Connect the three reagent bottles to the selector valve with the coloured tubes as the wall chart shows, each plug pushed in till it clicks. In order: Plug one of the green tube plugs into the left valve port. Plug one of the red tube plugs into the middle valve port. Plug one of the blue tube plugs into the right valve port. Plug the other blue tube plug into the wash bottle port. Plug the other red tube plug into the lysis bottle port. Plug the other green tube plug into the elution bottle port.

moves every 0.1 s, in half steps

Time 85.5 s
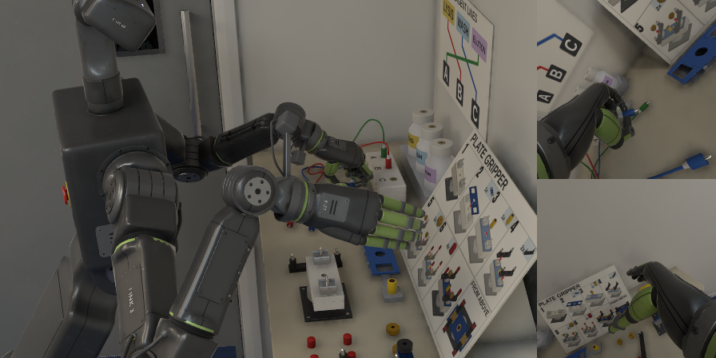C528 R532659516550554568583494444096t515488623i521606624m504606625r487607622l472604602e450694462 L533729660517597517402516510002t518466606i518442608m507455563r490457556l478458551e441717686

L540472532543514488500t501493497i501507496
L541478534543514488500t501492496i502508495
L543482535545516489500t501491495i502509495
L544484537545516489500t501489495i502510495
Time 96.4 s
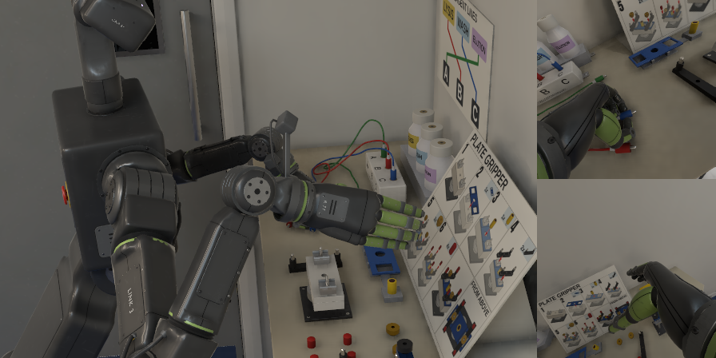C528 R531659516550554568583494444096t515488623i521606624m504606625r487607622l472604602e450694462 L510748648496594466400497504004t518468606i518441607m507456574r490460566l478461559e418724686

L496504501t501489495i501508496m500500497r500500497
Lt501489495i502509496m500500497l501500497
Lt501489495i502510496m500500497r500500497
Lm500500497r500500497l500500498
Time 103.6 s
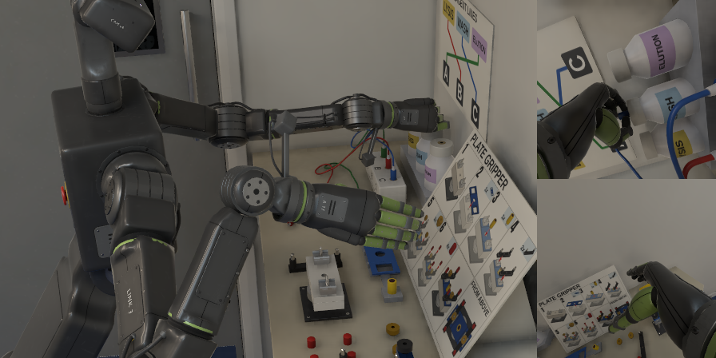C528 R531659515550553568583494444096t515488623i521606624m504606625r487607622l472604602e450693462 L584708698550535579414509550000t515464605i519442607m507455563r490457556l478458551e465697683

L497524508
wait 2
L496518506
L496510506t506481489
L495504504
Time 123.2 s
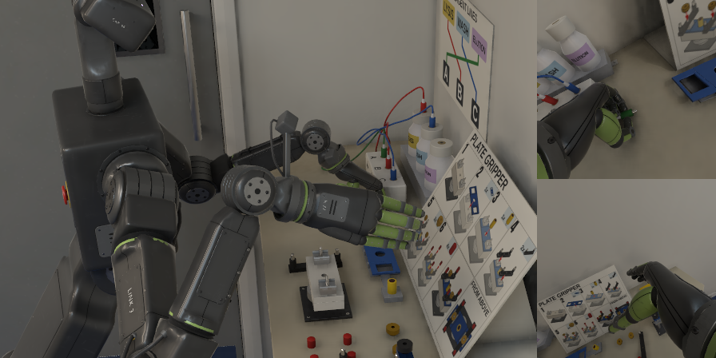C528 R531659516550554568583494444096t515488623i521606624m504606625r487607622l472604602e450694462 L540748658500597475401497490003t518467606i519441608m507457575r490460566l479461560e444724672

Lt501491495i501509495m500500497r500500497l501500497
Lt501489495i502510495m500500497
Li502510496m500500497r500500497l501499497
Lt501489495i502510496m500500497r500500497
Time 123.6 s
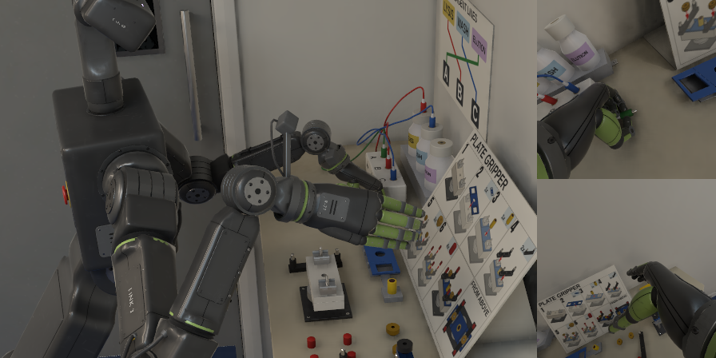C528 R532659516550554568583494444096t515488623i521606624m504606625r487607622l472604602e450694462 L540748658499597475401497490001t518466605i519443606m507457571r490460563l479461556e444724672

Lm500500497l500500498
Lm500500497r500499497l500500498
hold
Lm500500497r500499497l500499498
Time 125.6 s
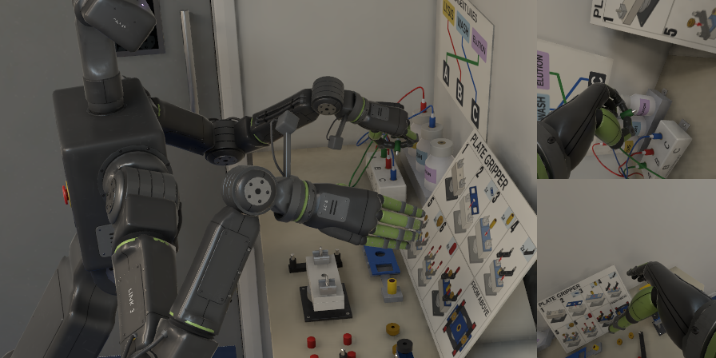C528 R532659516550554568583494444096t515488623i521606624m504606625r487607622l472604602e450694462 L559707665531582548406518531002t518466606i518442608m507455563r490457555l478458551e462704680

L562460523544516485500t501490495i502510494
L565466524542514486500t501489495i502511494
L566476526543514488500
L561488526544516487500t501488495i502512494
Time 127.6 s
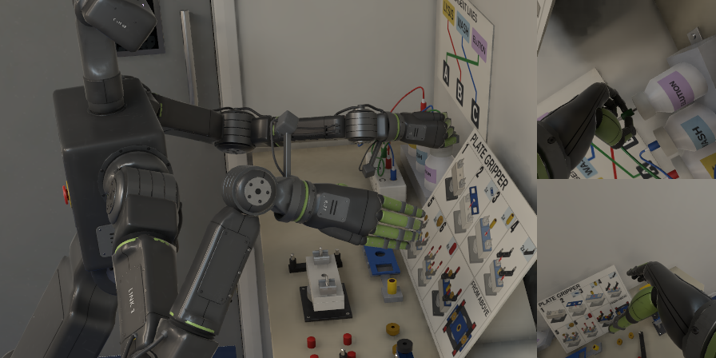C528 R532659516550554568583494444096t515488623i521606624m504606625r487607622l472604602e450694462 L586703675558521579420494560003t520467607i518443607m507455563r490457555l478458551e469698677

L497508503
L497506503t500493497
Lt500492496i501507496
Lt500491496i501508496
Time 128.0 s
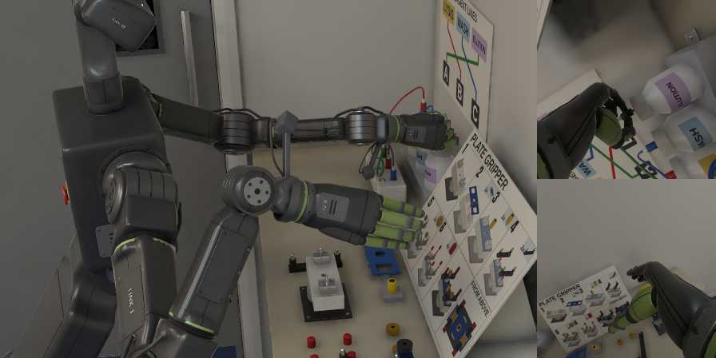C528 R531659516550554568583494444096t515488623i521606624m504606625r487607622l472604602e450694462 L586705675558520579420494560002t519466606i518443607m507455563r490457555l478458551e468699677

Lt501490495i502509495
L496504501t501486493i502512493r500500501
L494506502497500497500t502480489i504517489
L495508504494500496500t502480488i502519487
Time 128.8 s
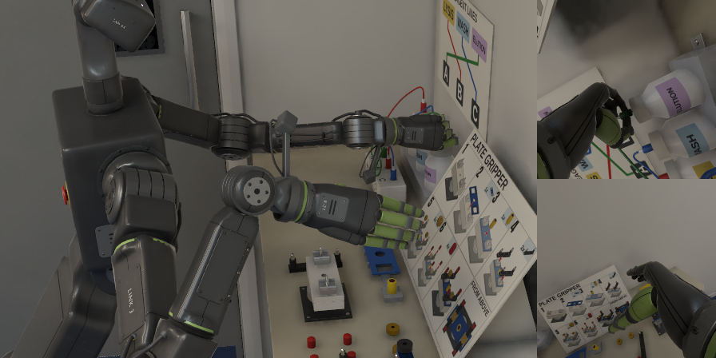C528 R531659516550554568583494444096t515488623i521606624m504606625r487607622l472604602e450693462 L585706675559522578420503560000t517464606i518442607m507455563r490457556l478458551e467701676

L498524507
L498526507
L497528508
L497530508
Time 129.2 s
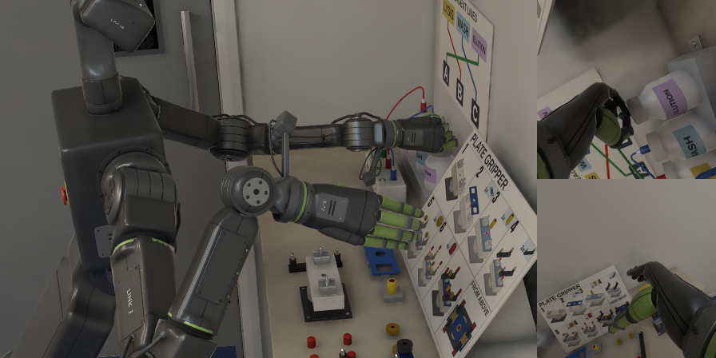C528 R531659515550553568583494444096t515488623i521606624m504606625r487607622l472604602e450693462 L585707675559522577420503560000t516464606i518442608m507455563r489457556l478458551e467702676

hold
hold
hold
L496516506
L496510506
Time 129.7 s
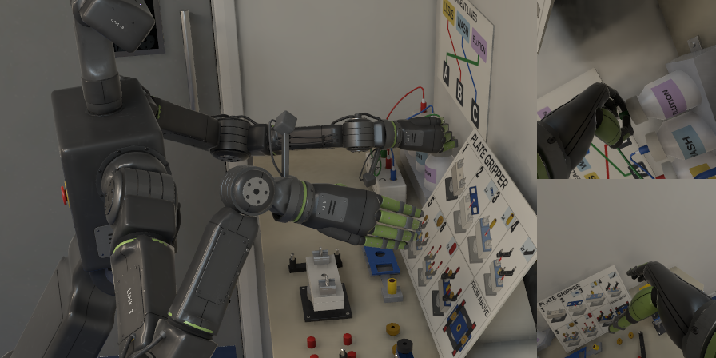C528 R531659515550553568583494444096t515488623i521606624m504606625r487607622l472604602e450693462 L585707675560522577420503560000t516464606i518442608m507455563r489457556l478458551e467702676

L495504504
L495498504t504486493i503515491
L495498504t501495498i501506498
Lt499501500i500499500
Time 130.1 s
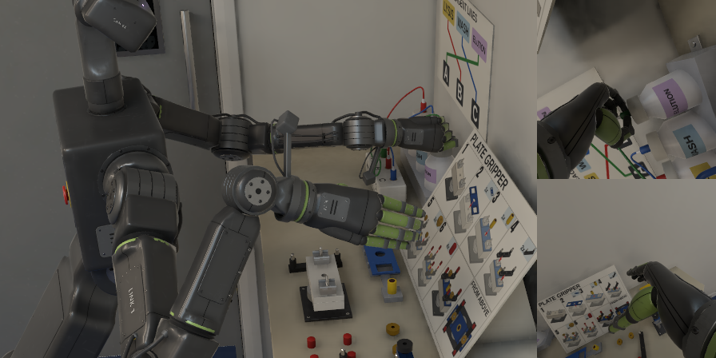C528 R532659516550554568583494444096t515488623i521606624m504606625r487607622l472604602e450693462 L585707675559523577420502560001t518464606i519442608m507455563r489457556l478458551e467702677

Lt498503501i499497500
Lt499505501i499496499
Lt500507500i499494499m500501505r500501504l501502504
Lt501505500i499494499m500501506l500501503
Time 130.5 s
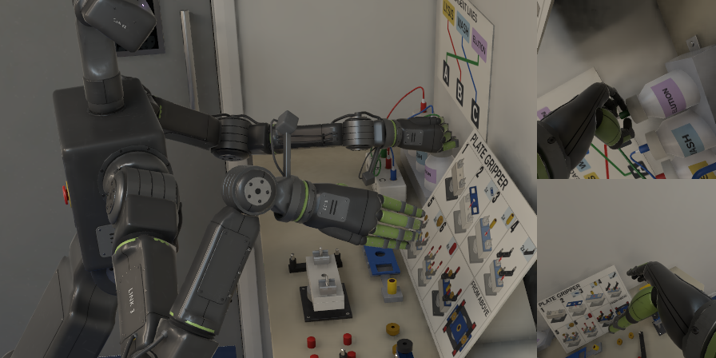C528 R532659516550554568583494444096t515488623i521606624m504606625r487607622l472604602e450694462 L585707676559523578420502560008t516470607i518437607m507455563r489458556l478459551e466702677

Lt501502499m500500506r500502507l501502506
L496496500i500499501m500500506r500500504
L494494496i500501501m500500505r500500504l500500503
L491492493t499507500i499494500m500501504r500500502l500500502
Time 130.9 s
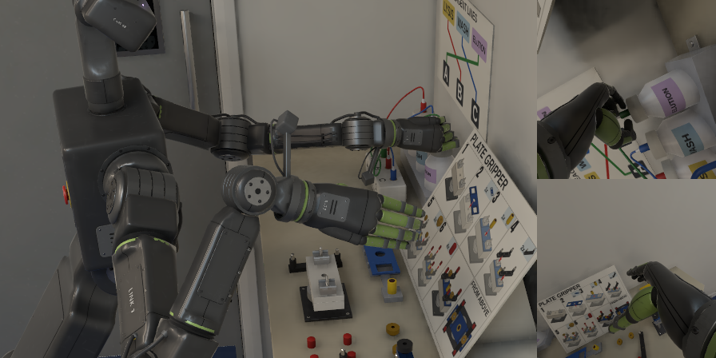C528 R532659516550554568583494444096t515488623i521606624m504606625r487607622l472604602e450694462 L585707675559523578420502560012t517472606i517433608m507456572r490459563l478461557e466702677

L487488488t498515506i498483507r500500502
L480486482t498518514i498478516m500500501l501501502
L466480468t499516515r500500501l501500501
L451474455499500498500r500501501l501500501e486510509
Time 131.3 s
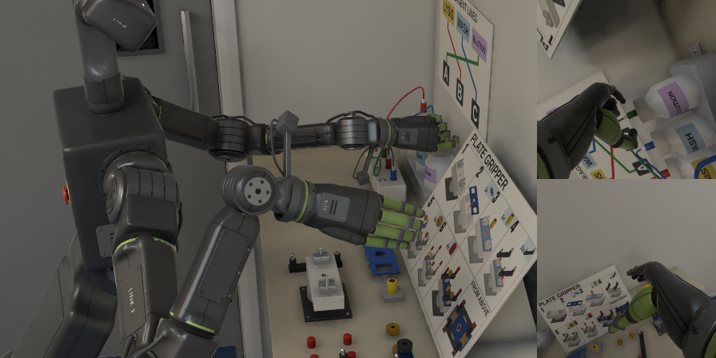C528 R532659516550554568583494444096t515488623i521606624m504606625r487607622l472604602e450694462 L581704670559522578420502560041t515490619i515411622m507456574r490459565l479461559e465703678

L435470448
L422468446
L418468452t500502501
L421470462
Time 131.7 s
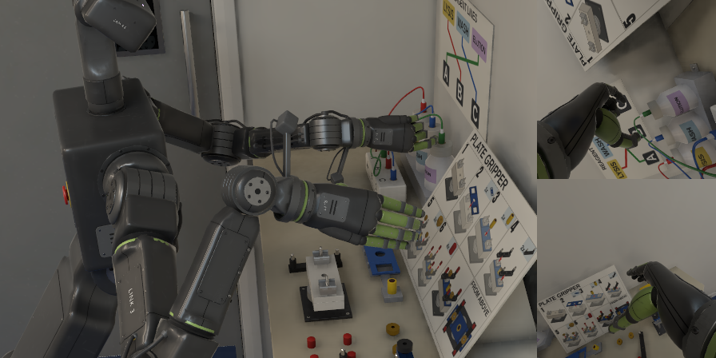C528 R531659516550554568583494444096t515488623i521606624m504606625r487607622l472604602e450694462 L565697659560522577420503561046t515494623i515411624m507456574r490460566l479461559e460707680

L431472475
L445474485
L464480495501498502500
L478488500
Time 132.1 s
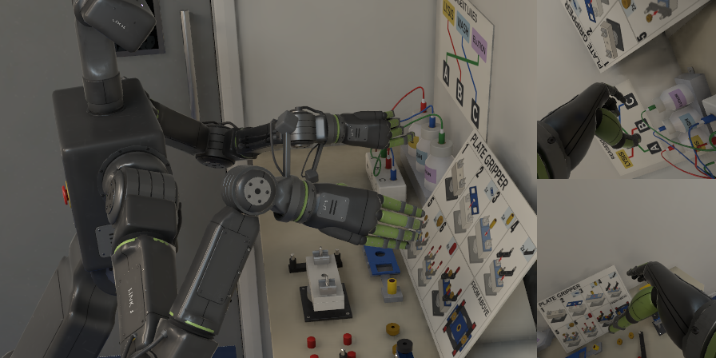C528 R532659516550554568583494444096t515488623i521606624m504606625r487607622l472604602e450694462 L554693654559522577420503560047t515496623i515411624m507456574r490460566l479461559e457708682

L487492501
hold
hold
hold
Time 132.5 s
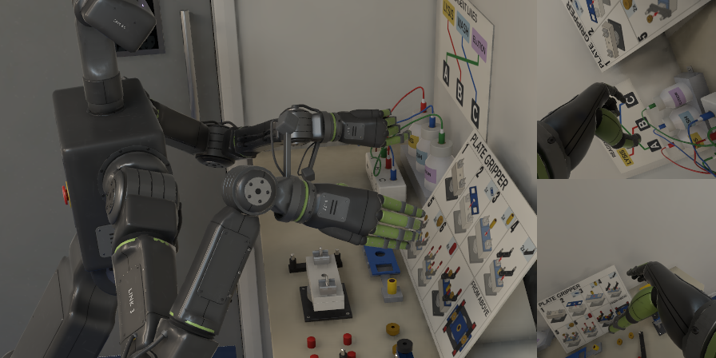C528 R532659516550554568583494444096t515488623i521606624m504606625r487607622l472604602e450694462 L552692654559522578420502560047t515496623i515411624m507456574r490460566l479461559e457708682

hold
hold
hold
hold
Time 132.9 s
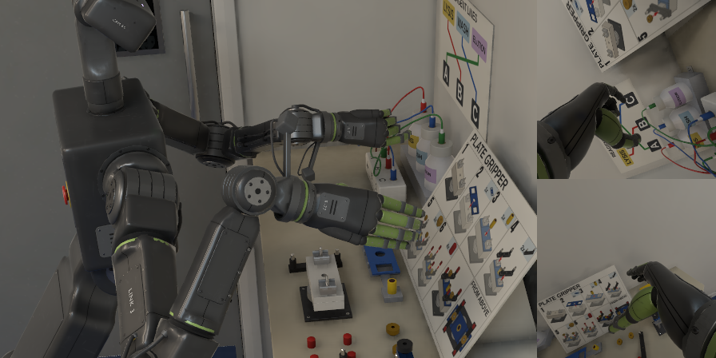C528 R532659516550554568583494444096t515488623i521606624m504606625r487607622l472604602e450694462 L552692654559522578420502560047t515496623i515411624m507456574r490460566l479461559e457708682

hold
hold
hold
hold
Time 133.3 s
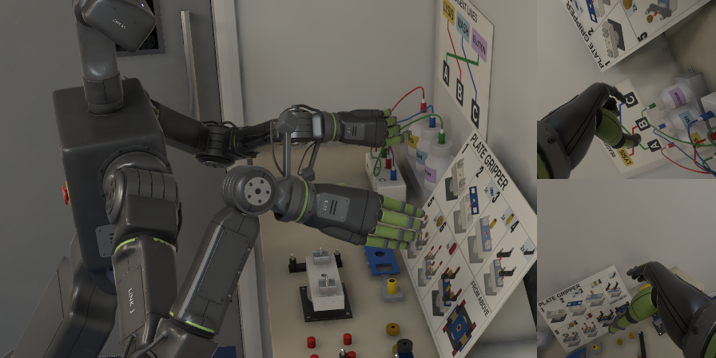C528 R532659516550554568583494444096t515488623i521606624m504606625r487607622l472604602e450694462 L552692654559522578420502560047t515496623i515411624m507456574r490460566l479461559e457708682

done
